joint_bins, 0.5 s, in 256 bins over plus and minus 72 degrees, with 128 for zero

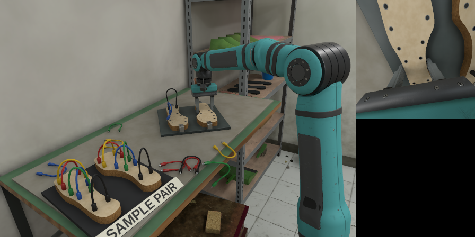R joints 28 6 95 0 79 20, 637 -310 36, -1 1 -100, 75 66 0, 55. Camera 47 670 490, 56 -73 -39, -81 -58 -6

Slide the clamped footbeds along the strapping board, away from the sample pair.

137 133 122 128 129 144 113
